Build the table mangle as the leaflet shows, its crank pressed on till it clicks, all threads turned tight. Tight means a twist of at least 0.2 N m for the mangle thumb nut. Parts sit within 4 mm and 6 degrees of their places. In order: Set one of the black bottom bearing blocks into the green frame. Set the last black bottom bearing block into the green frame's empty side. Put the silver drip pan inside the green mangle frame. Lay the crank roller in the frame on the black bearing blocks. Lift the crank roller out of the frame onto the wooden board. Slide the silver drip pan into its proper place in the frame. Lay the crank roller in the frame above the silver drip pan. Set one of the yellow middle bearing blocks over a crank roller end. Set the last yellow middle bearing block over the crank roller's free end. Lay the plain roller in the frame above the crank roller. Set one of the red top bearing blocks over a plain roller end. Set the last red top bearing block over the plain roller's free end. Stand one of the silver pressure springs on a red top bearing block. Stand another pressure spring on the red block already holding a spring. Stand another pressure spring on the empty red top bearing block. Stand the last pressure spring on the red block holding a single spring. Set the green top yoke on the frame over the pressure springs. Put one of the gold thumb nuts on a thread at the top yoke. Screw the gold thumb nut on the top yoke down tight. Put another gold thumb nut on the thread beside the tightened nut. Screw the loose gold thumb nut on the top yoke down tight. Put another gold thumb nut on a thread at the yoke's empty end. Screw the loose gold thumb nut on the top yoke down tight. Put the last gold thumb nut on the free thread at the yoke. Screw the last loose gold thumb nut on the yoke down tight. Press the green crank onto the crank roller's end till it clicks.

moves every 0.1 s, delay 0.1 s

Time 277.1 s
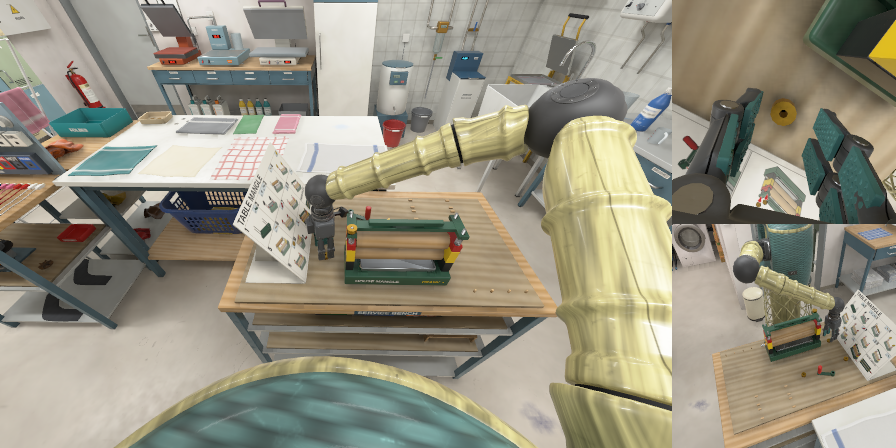C544 R491655378500600500528500404049e593538350

R501517500e496511504
R500508500e498505502
Re499502501
R499500499
hold
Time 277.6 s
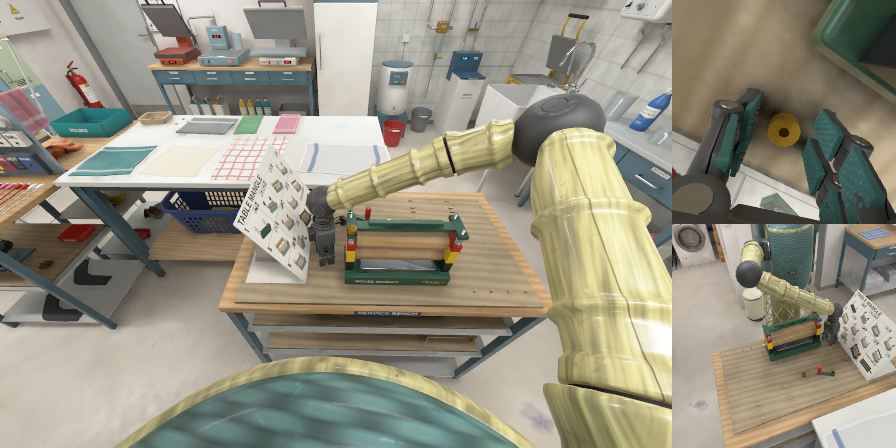C544 R491663378500600500528500404049e592543352

R500500500500500499469
hold
hold
hold
hold
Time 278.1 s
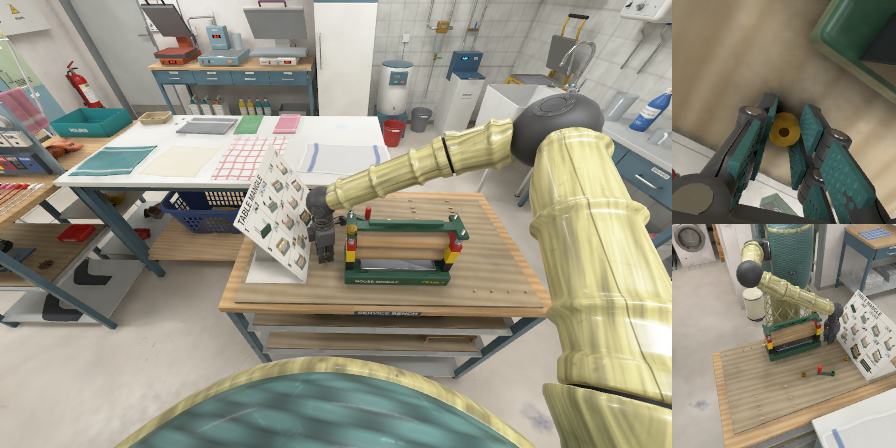C544 R491663378501600500528500404022e591542352

hold
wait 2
R499488500
R499475499e504487495
R499460499e508479491
R500451500e509474489
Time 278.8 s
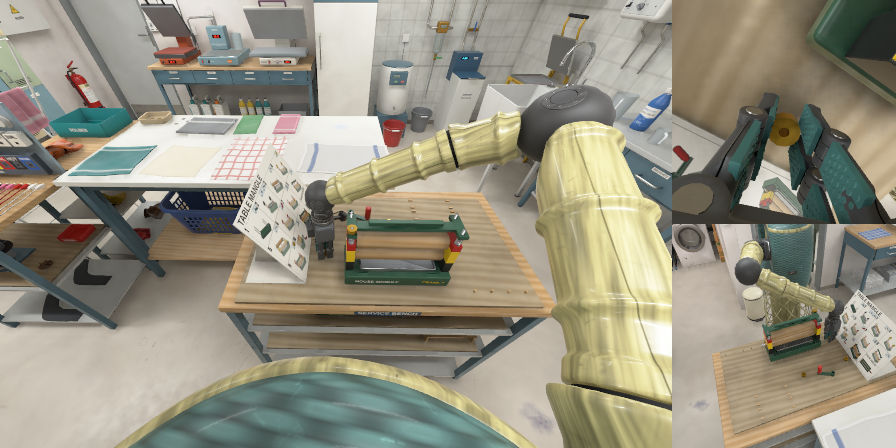C544 R491656378501600500527500404022e592539351

R500445500e509471487
R500444500e509473487
R499444500e508473486
R500444500e507473486
R501445499500497500500e509475485
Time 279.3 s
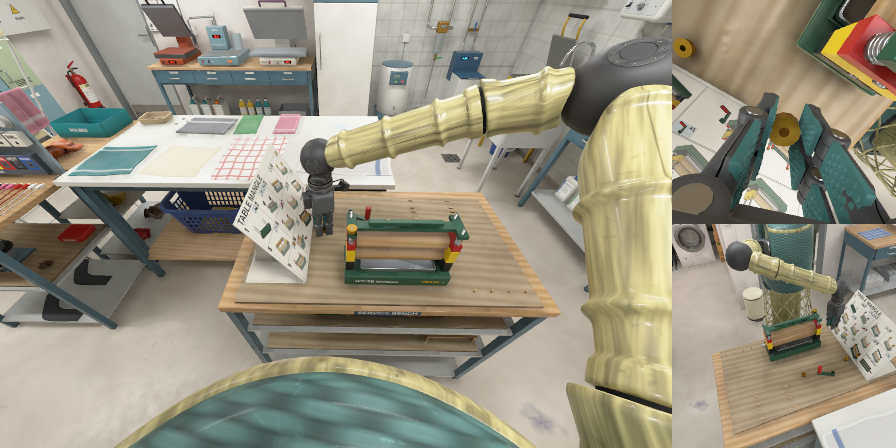C544 R491626378500600500527500404022e597525344

R503448499500492500500e509480486
R508462498500480500500e514492490
R513478497499469500500e519503494
R515490496499464500500e521509496
R516494496500463500500e520512497
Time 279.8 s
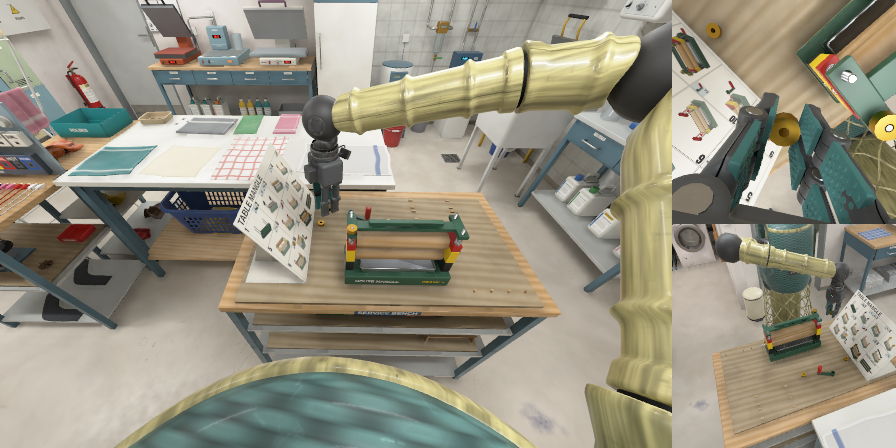C544 R495606377500600500559500419022e605517338

R515495496500463500500e519512497
R515495496500464499500e518512497
R515495496500464499500e518512496
R515495496500463500500e518512496
R516495496500463500500e519512495
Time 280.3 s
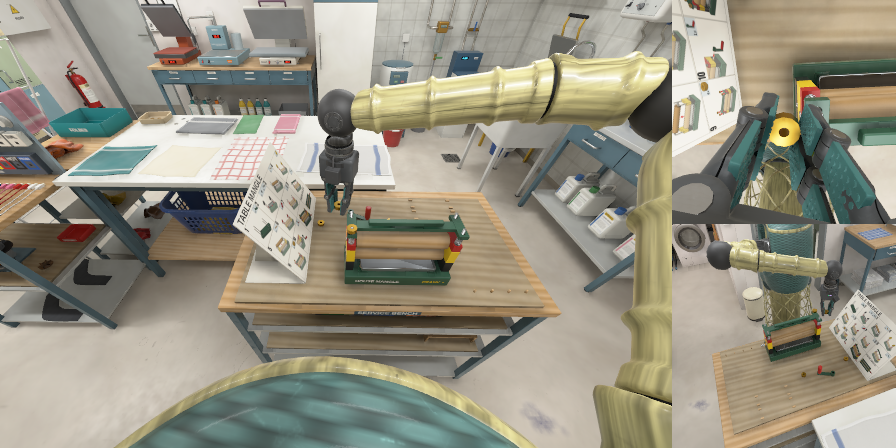C544 R504603375500600500597500474022e615523336

R515495495500463500500e518511495
R515496495500464500500e516511495
R513497496500467500500e514510495
R510503498500475500500e510510497
R506507498500483499500e506509500
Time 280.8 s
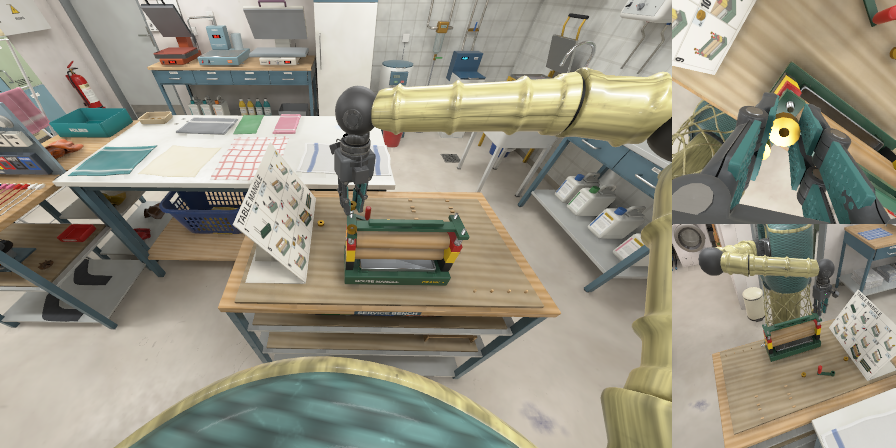C544 R512601374500600501593500538022e625529333

R502506499500492499500
R500502500
R500500500500500500500
hold
hold
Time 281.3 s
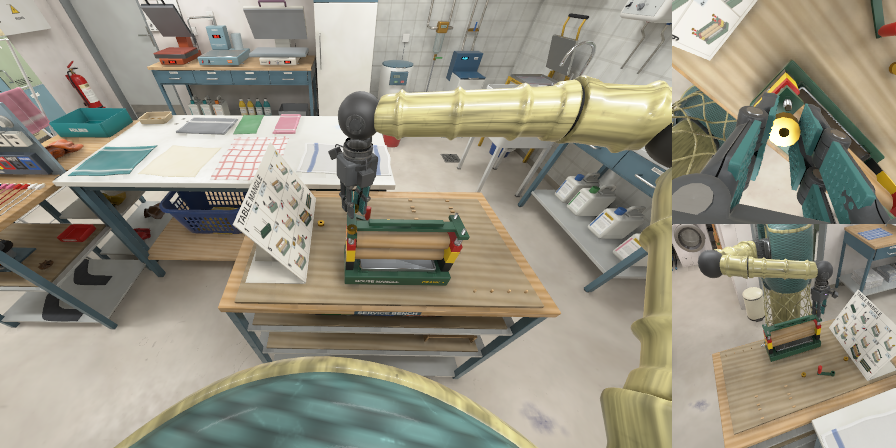C544 R513603373500600501588500548022e626532334

hold
R499499500
R498500502
R497501504
R497501505
R497501505
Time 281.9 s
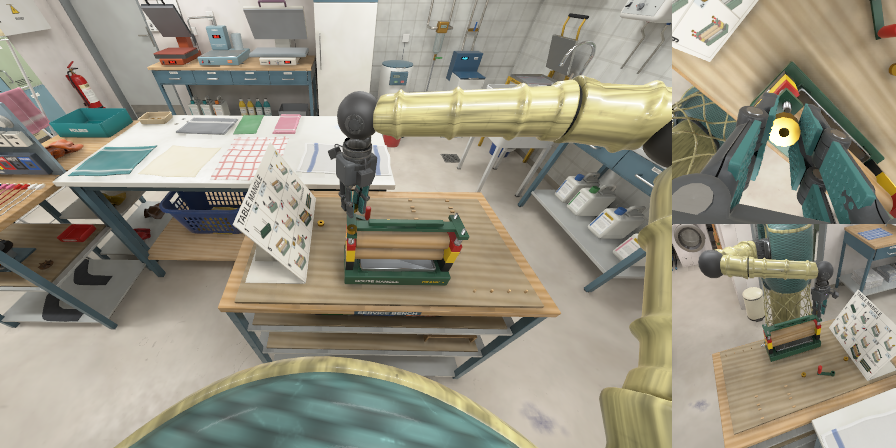C544 R512603374500600501588500548022e626532334

R497502503
R498503502
R499505502
R499505501
R499505500
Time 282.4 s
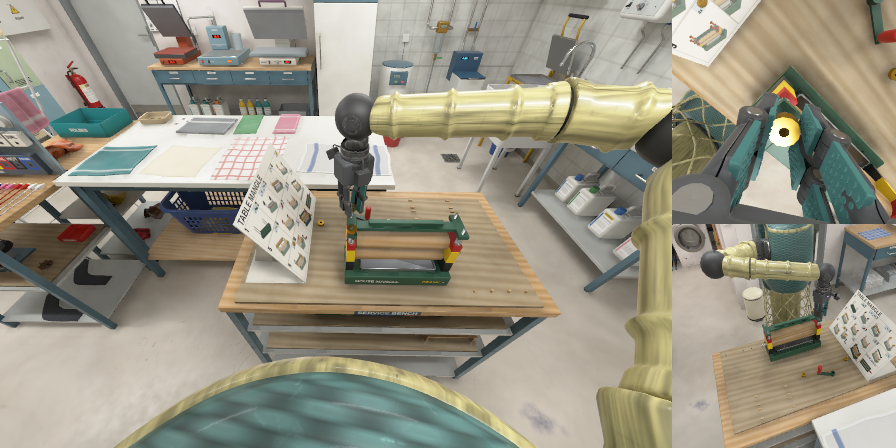C544 R511605376500600501588500548022e624533335

R500506500
R500506500
R500500500
hold
hold
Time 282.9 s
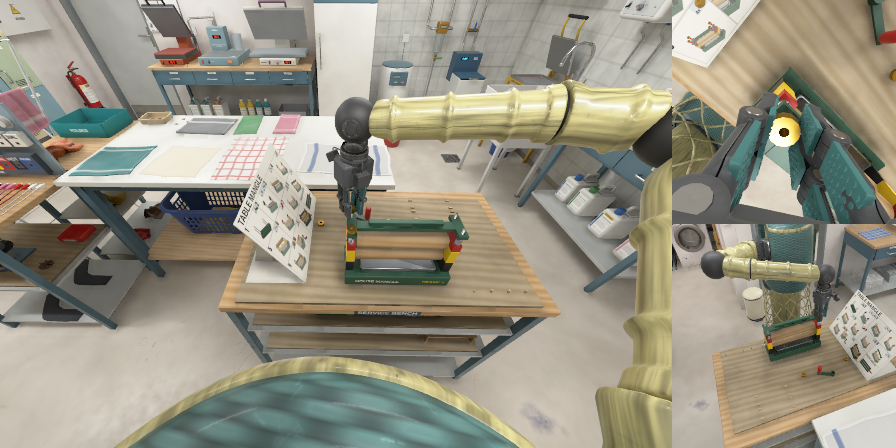C544 R511606376500600501588499548022e624533335

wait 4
R500500500
hold
R500501500
R500502500
hold
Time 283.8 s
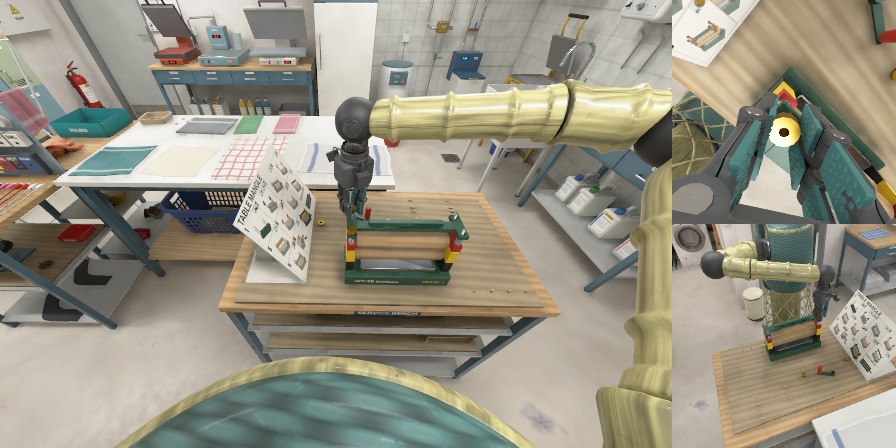C544 R511606376500600501588500548022e624533335

R499501501
R498500500
hold
R498501499
hold
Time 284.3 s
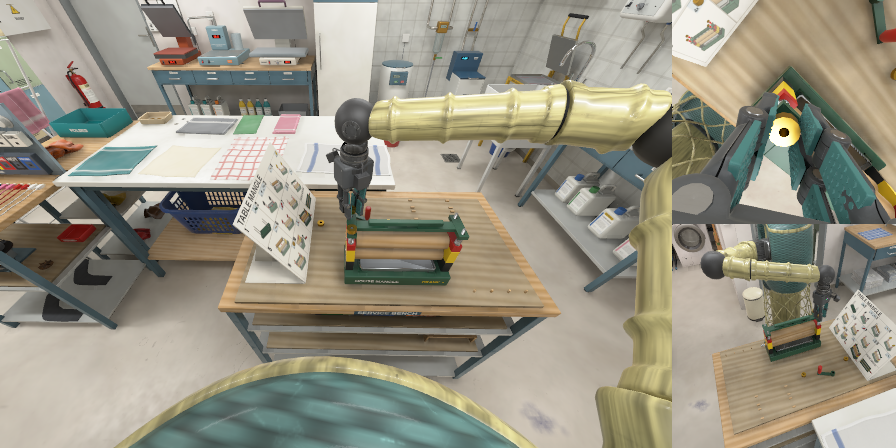C544 R511607376500600500588499548022e624533335

R499501499
R500501499
R500501500
hold
R500500501
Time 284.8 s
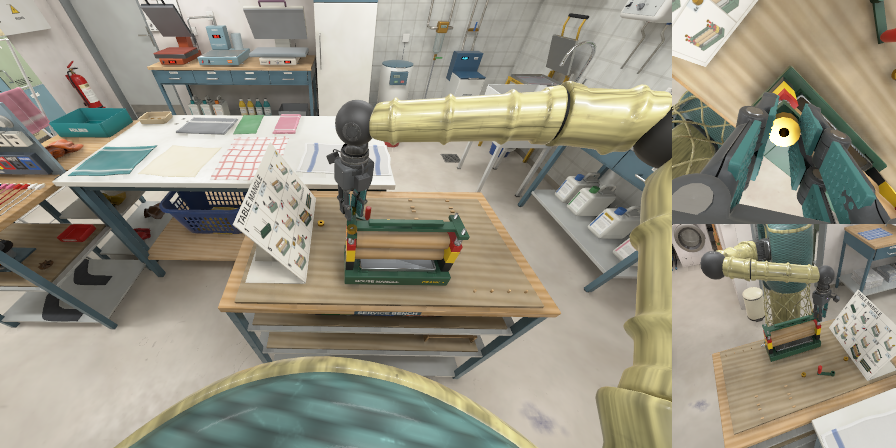C544 R511608376500600501588500548022e624533335

R500501501
hold
R499502501
R498502501
hold
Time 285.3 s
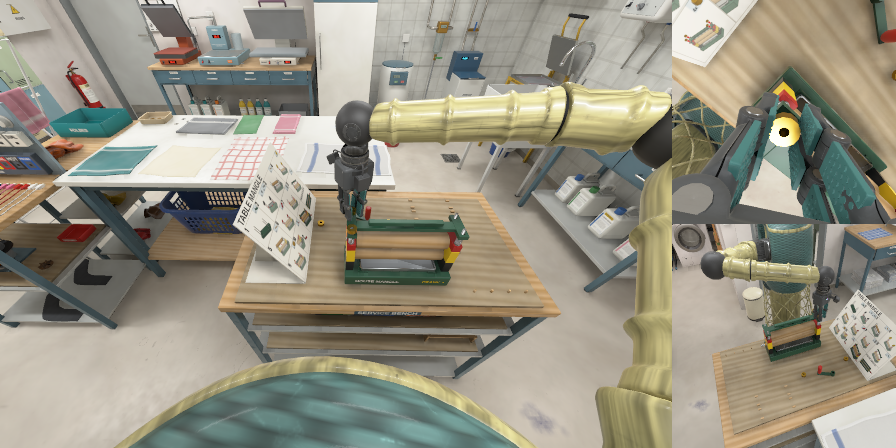C544 R511608376500600500588500548022e624534336

R498501500
hold
hold
R499500500
hold
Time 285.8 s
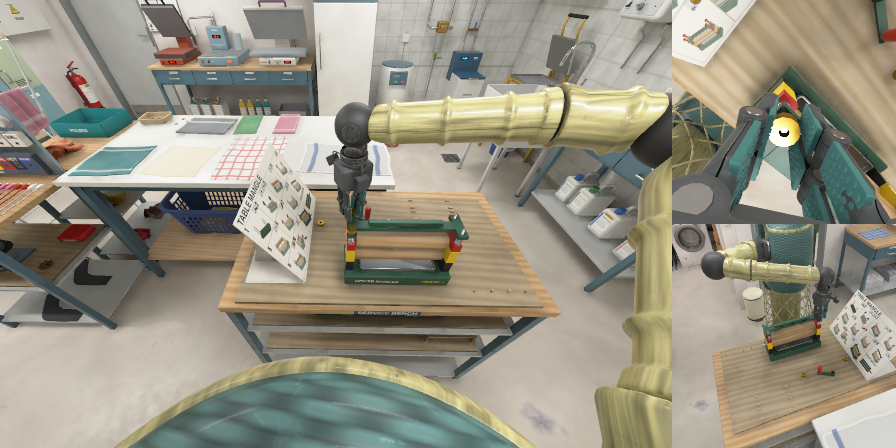C544 R511609376501600500588499548022e624533336

hold
R499500500
R499499500
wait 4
R499499500500521501504
R499499500500543501500e498487496
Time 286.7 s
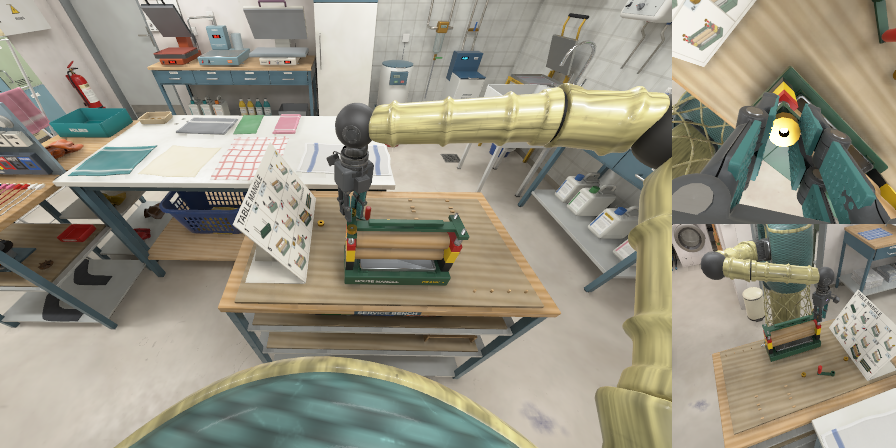C544 R511609376500600500588499548022e624534335

R499499500500552500500e496486497
R499499500500552500500
R499499500500552501500e495484495
R499499500500552501500e495485495
R499499500500552501500e495484495
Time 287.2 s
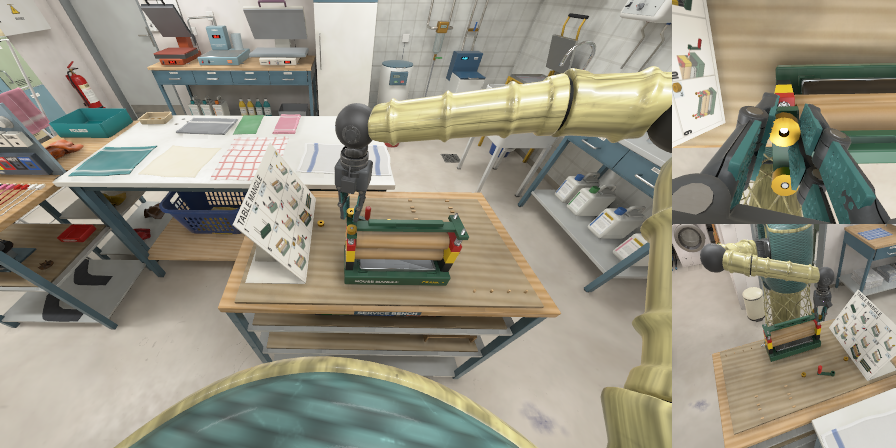C544 R511609376500600500592500462022e622526333

R499499500501552501500e493482495
R499499500501553500500e492482495
R498499500500554500500
R498499500500555501500e490479493
R499499500501555501500e490479493
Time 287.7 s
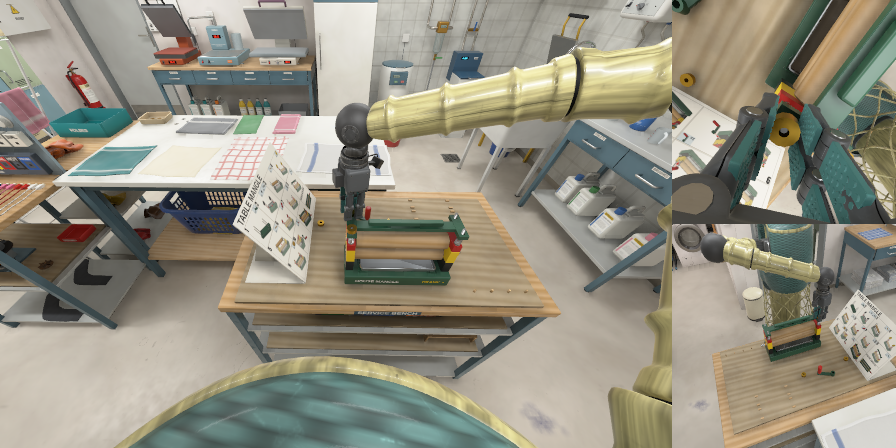C544 R511609376500600500519500402022e618516331

R499499500500554500500
R498500500500554500500e486477493
R498500500501555500500
R498500500500555501500e483476491
R498500500500555501500e483476490
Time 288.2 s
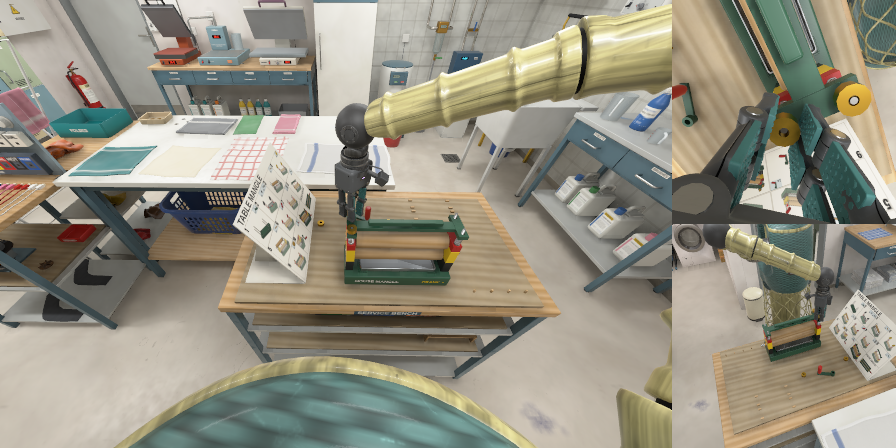C544 R511609376500600500427500432022e611504326

R498500500500555500500e480476490
R498500500500554500500
R498500500500554501500e475473488
R498500500500555501500e473474488
R498500500500555500500e471475488
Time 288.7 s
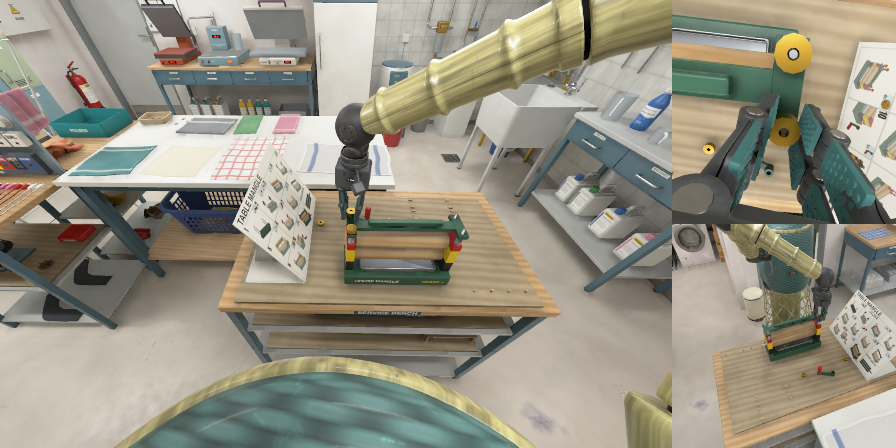C544 R512609376500600500404500527022e600490320

R498500500500554500500
R498500500500554501500e465475485
R497500500500555500500e462476485
R497500500500555500500
R497500501501540500500e469484488
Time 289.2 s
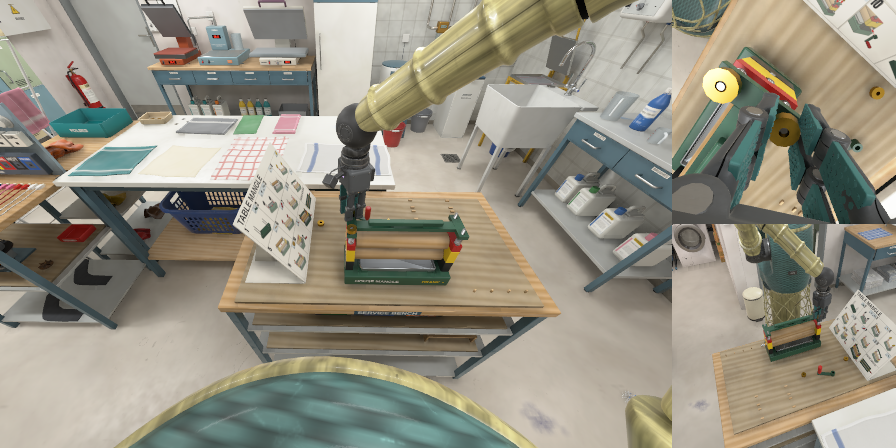C544 R512609376500600500473500596022e582477313

R497500501501518500500
hold
hold
R499500500500500500500
hold
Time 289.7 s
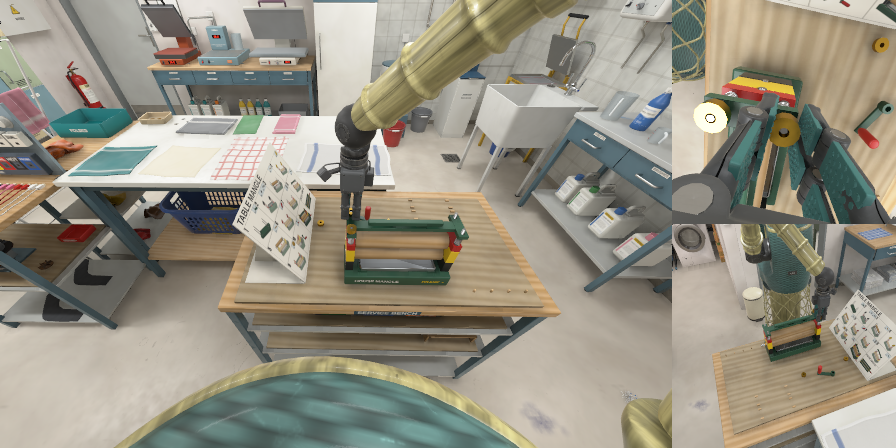C544 R512609376501600501509499600022e574473309

hold
hold
R500500500500500500500
hold
hold
hold
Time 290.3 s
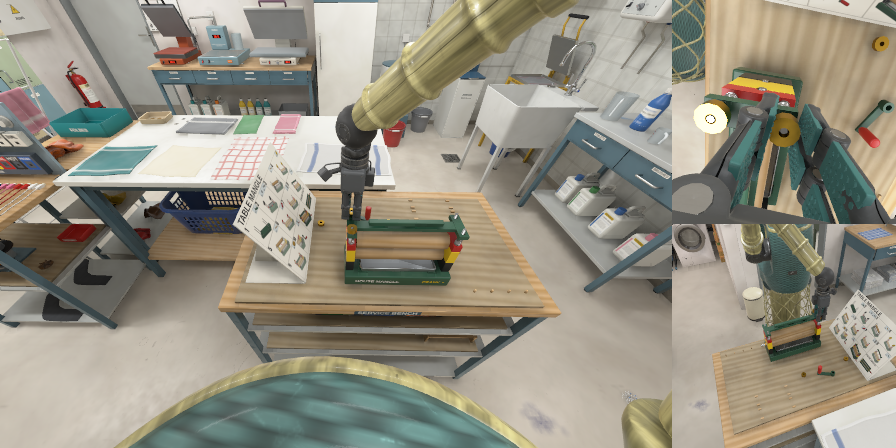C544 R512609376501600501510499599022e575472309

R499500500500475500512
R498500500500452500500e537520515
R499500500500444500500
R500500501500444500500e541527517
R499499500500444500500
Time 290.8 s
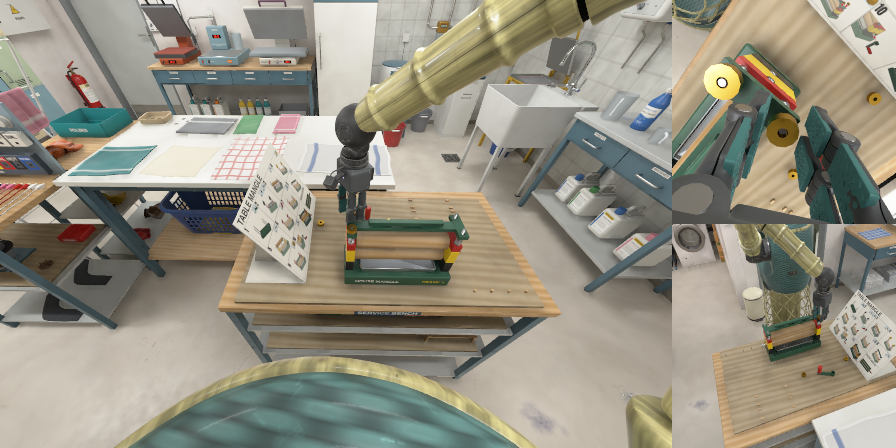C544 R511609376500600501447499585034e585479314

R499500500500444500500e535528515
R500500500500444500500e531529514
R500500500500444499500e528529513
R500500500500444499500
R500500500500444500500e522527511
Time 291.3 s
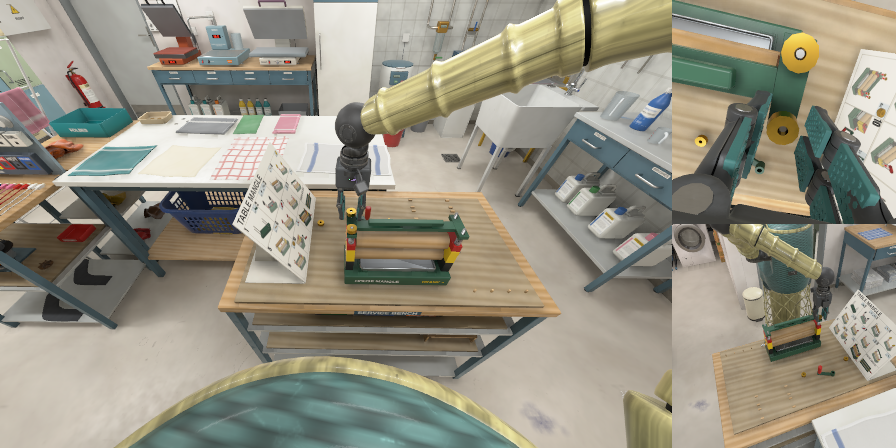C544 R511609376500600501400500497034e603493322

R499500500500444500500e521527511
R500500500500444500500e519526510
R500500500500445499500e516525509
R499500500500446499500
R499499499500447500500e512522507
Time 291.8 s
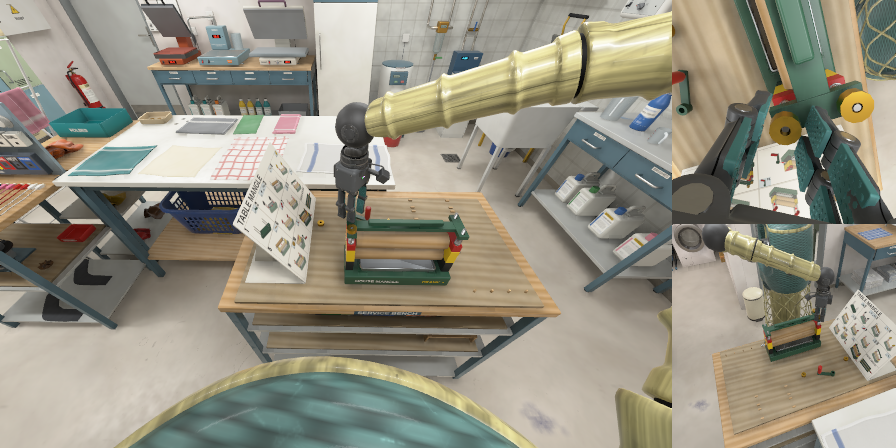C544 R511609376500600500452500412034e614508328

R500499500500447500500
R501500500500447500500e511522507
R500500500500447500500
R499500500500447499500e508520506
R499500499500446499500
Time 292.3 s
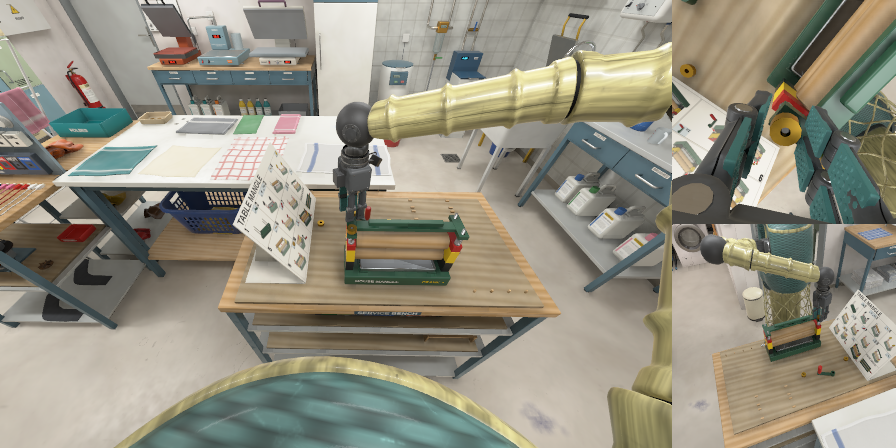C544 R512609376500600500547500412034e620519331

R499500500500446500500e507519505
R500500500500447500500e507519505
R500500500500447500500
R500500500500447500500e505516504
R499500499500456500500
